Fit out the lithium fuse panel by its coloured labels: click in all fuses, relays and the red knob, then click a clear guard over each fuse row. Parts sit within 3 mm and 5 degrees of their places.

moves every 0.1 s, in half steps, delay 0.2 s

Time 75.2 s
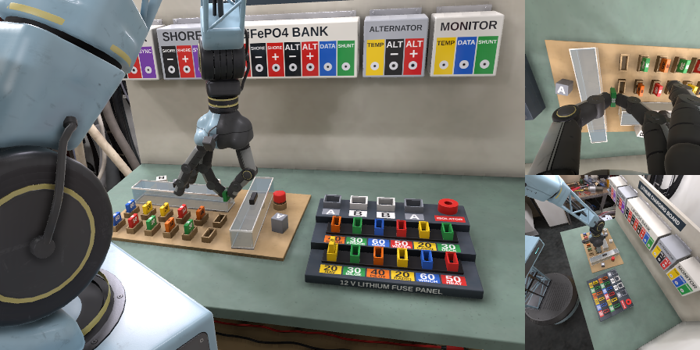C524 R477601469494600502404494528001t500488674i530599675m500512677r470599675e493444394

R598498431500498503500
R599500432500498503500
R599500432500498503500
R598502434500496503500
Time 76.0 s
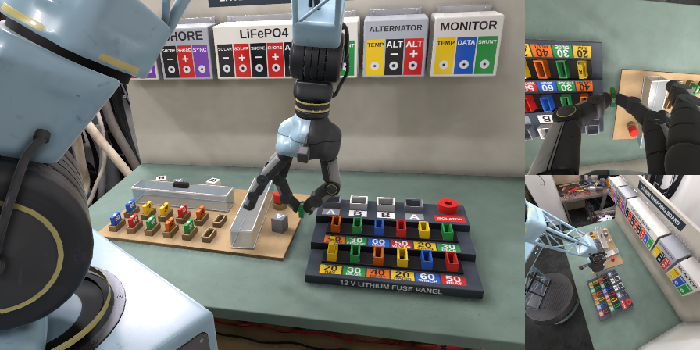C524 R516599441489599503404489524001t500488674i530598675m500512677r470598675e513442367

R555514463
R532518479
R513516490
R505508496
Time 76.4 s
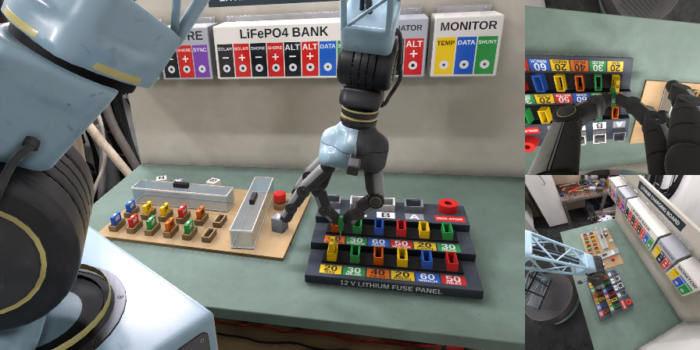C524 R532601430488599503404487523001t500488674i530598676m500512677r470598676e520444357

hold
hold
hold
R510506500500498500500
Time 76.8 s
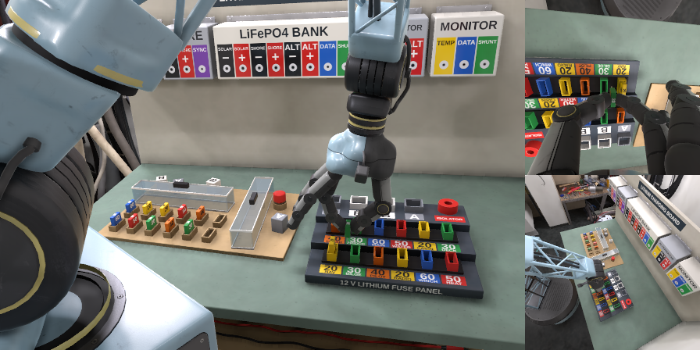C524 R534603429488599503404487523001t500488674i530598676m500512677r470598676e521445357

R519512498
R520518497
R510520497
R503520500
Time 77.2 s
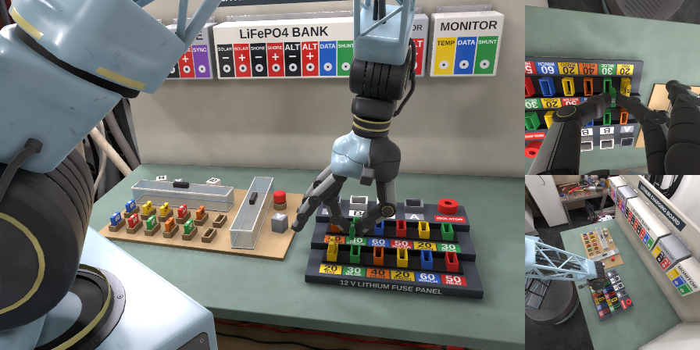C524 R536604429488599503403488522001t500488674i530598676m500512677r470598676e523446357

R501520502
R500520500
R500520497
R499522498
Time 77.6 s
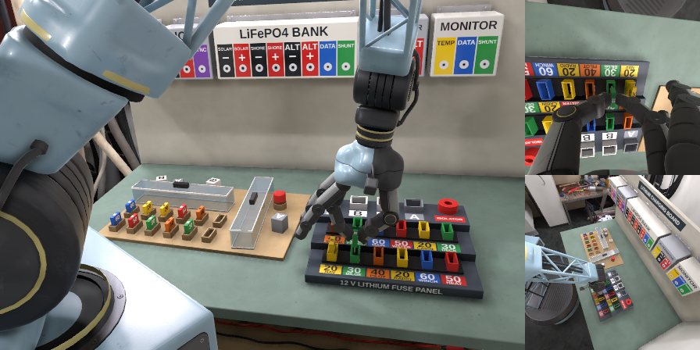C524 R537609429488599503403487522001t500488674i530598676m500512677r470598676e525449358

R498524501
R498530501t500532481i500499500m500448461r500499500
R500534500t500531482m500449462
R500532500t500532481i500499500m500449463r500499500
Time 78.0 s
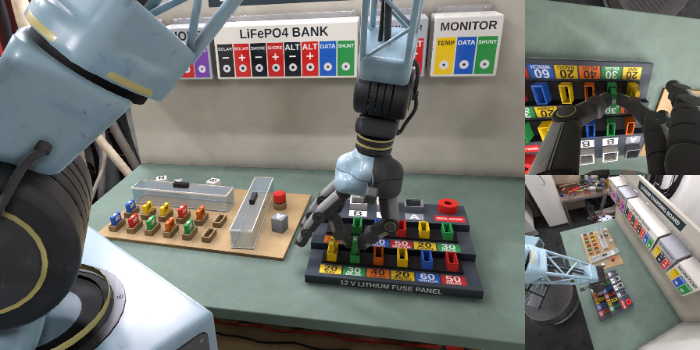C524 R537612429488599503403488522001t500489673i530597676m500513677r470597676e527451360

R498524501i500498501r500498501
R498512501
R498502501
R498498501
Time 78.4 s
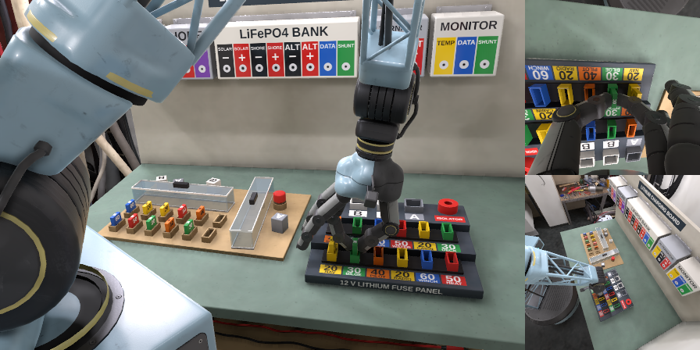C524 R537613428488599503403488522001t500489673i530595676m500513677r470595676e528452360

R498496501
R500496503
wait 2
Rt500517491m500471485
Rt500500499m500499500
Rt500499500m500500501
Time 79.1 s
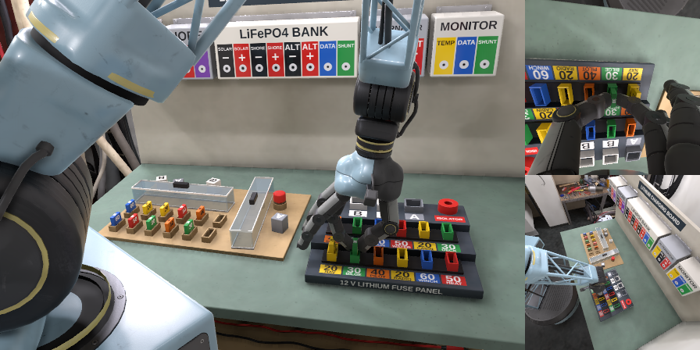C524 R537613428488599503403488522001t500488674i530595677m500513677r470595677e527451360

Rm500501500
Rt500500499
Rm500500499
Rt500499500m500501499
Rt500499500
Rt500499500m500501499
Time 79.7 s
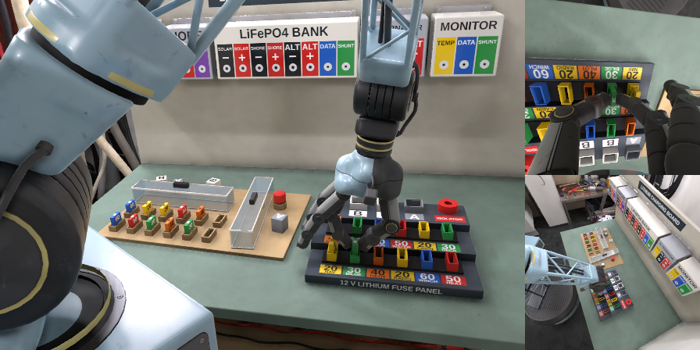C524 R537612429488599503403488522009t500484674i530595677m500516677r470595677e527451360

Rt500499500
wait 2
R499492498t500498501i500515492m500501501r500515492
R499480498t500497501i500520488r500520488
R491468504t500496501i500521487m500502501r500521487
R475460516t500497501i500516489r500516489
R450466533499500498500i500512491r500512491
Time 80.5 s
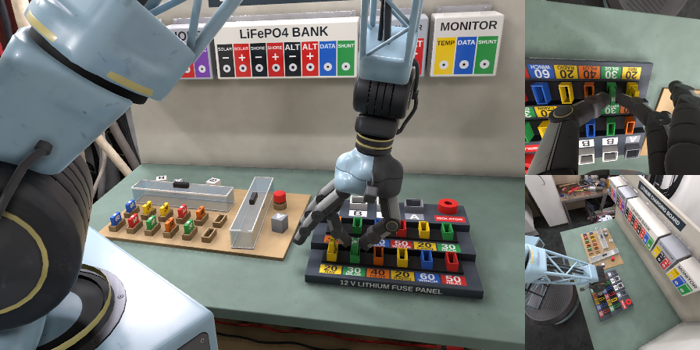C524 R537611429488599503403488523011t500483675i530605671m500517677r470605671e526450359

R425478547499502498500
R407490556499502498500t500499501i500504497r500504497
R402496559499502498500
R402498559499502498500
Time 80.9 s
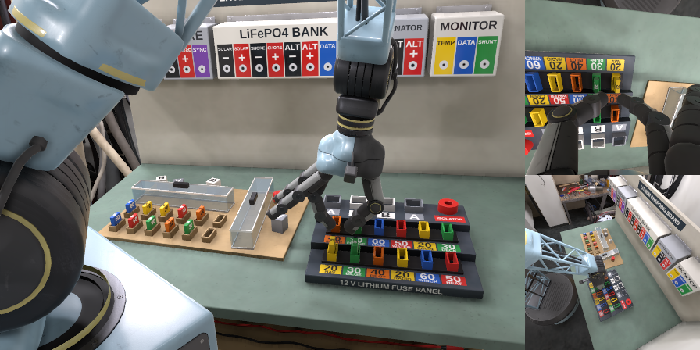C524 R528604434489599503403488523015t500480675i530622659m500518678r470622659e520445362

R402500559
R402500559499502498500i500501499r500501499
R402500559
R400500560500502497500
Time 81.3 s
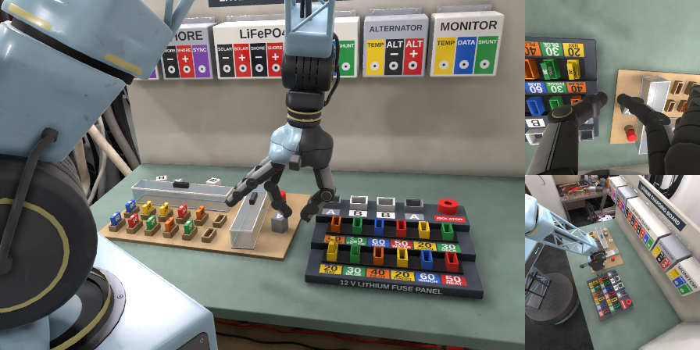C524 R508604447490599502404490525016t500479676i530624657m500518678r470624657e510444375

R402500559
R402500559502502499500
R401500562500502500500
R403502561499502498500
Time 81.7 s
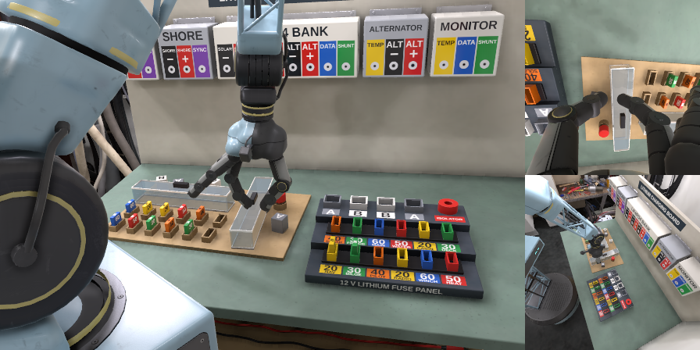C524 R488604459492600502404492526016t500479676i530625657m500518678r470625657e500443387

R402504559500502497500
R413512554
R428524544502502499500
R453532528
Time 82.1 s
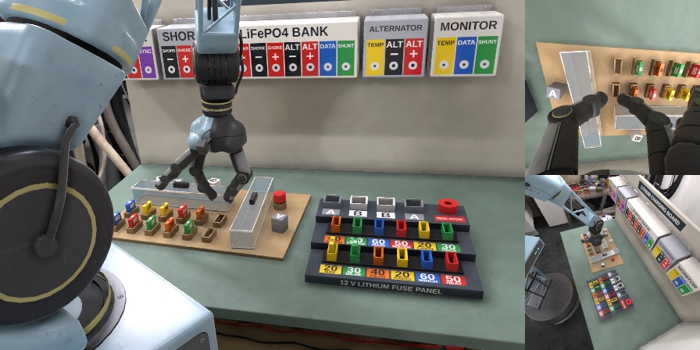C524 R468604471493600501404493528016t500479676i530625657m500518678r470625657e489446399

R475530514
R491520504
R498510501500500500500
hold
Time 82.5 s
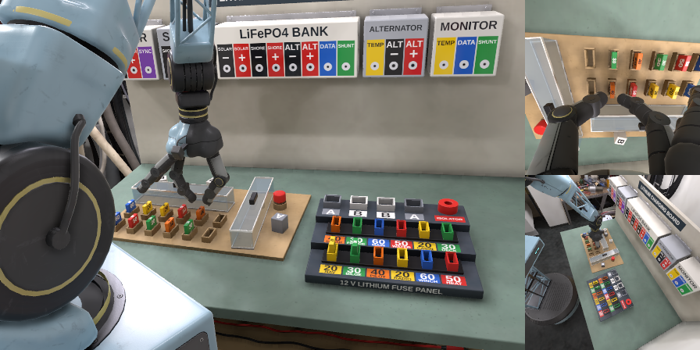C524 R457610478494600502404494529016t500479676i530625657m500518678r470625657e483450409

hold
hold
hold
R500508500
R500518500
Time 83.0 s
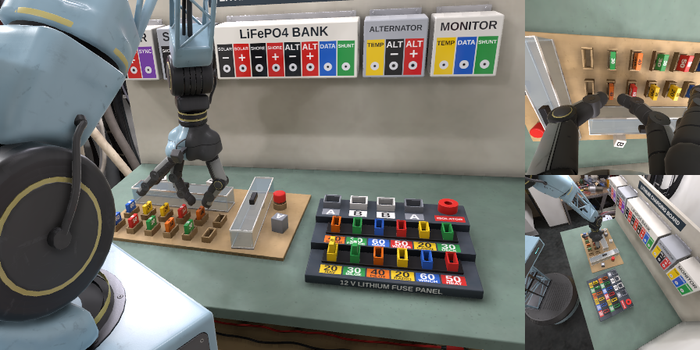C524 R457611478494600501404494529016t500479676i530625657m500518678r470625657e483451410

R500524500
R500522497
R500516497
R500510500
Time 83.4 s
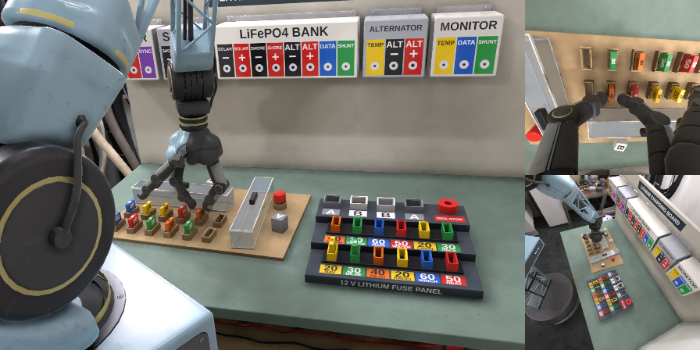C524 R457614478494600501404494529016t500479676i530625657m500518678r470625657e483453412

hold
R500502500
Rt500502500m500499501
Rt500506500m500496501
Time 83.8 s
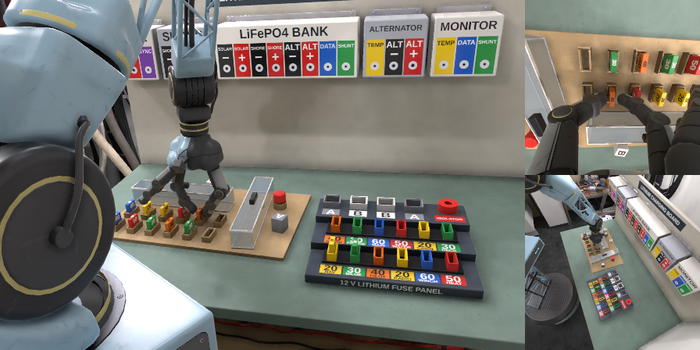C524 R457616478494600502404494529016t500480676i530625657m500518678r470625657e483454413

hold
Rt500506500m500494500
Rt500506500m500494500
Rt500501499m500498499
Rt500514493i500496503m500477489r500496503
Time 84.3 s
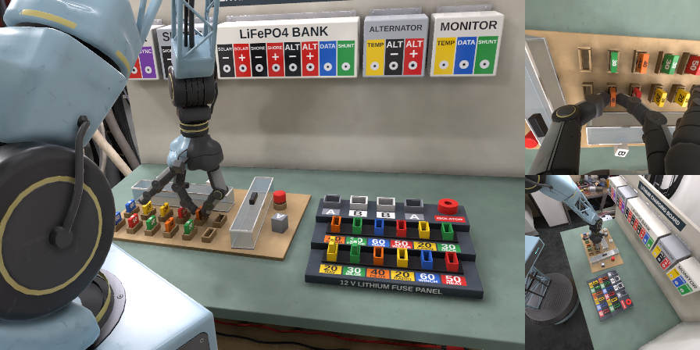C524 R457616478494600502404494529007t500485676i530625657m500515679r470625657e483454413

Rt500527484i500493506m500458473r500493506
Rt500536477i500493506m500448460r500493506
Ri500492506m500449461r500492506
Rt500534479i500492506r500492506
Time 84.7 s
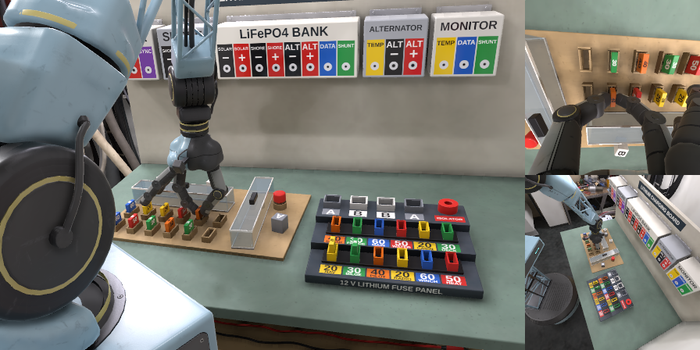C524 R457617478494600502404494529002t500487675i530619661m500512678r470619661e483454413

Ri500492506m500448462r500492506
R500498500i500492505r500492505
R500488500i500492505r500492505
R500476500i500492505r500492505
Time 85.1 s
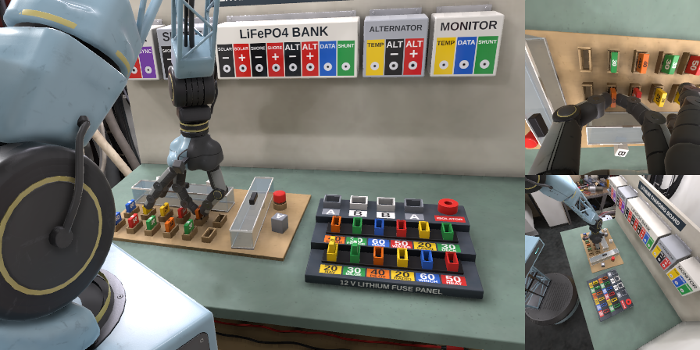C524 R457617478494600502404494529001t500488674i530611667m500512677r470611667e483454413

R503456498i500492505r500492505
R510442493i500492504r500492504
R536438478
R563442465501500502500
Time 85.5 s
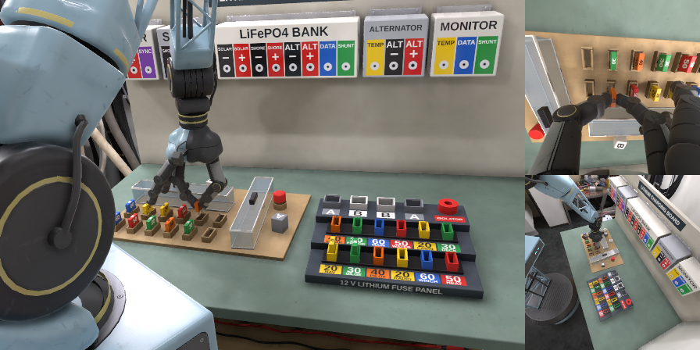C524 R457610478494600502404494529001t500488674i530602673m500512677r470602673e483451410

R587458452i500496502r500496502
R593474444500498503500
R599490442500498503500
R601496441500498503500
